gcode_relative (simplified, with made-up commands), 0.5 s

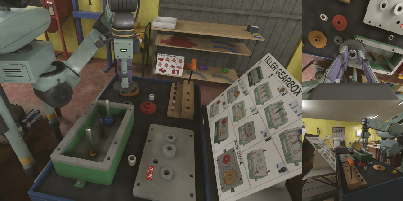R 526 -109 176, 0 0 -100, 2 -100 0, 26. Base. Camera 558 -651 480, 9 81 -58, 100 -7 6

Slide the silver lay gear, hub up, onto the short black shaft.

G91 G1 X-61.4 Y-90.3 Z-2.3 A0.0 B0.0 C0.0 S0.0
